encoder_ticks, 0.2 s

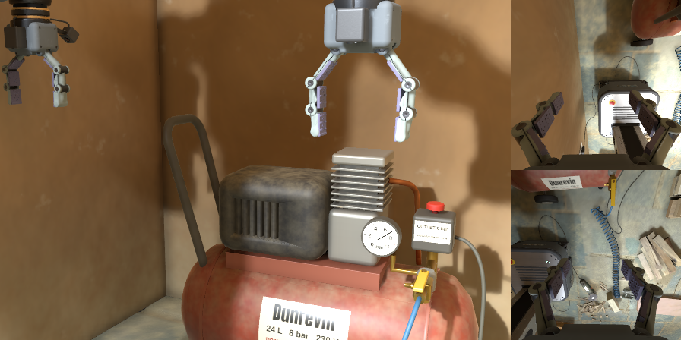R joints -23 63 110 58 -76 18, 348 -411 595, 0 0 -100, 1 -100 0, 88. L joints 1 0 107 0 -108 0, 422 216 596, 0 0 -100, 0 -100 0, 106. Torso joints 527. Camera -292 -618 677, 86 47 -19, 48 -88 0
1783,2769,3297,2703,1178,2249,88,2062,2048,3265,2048,817,2048,106,527

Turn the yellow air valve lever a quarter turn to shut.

1994,2579,3131,2577,1038,2063,48,2063,2048,3263,2048,817,2048,106,527
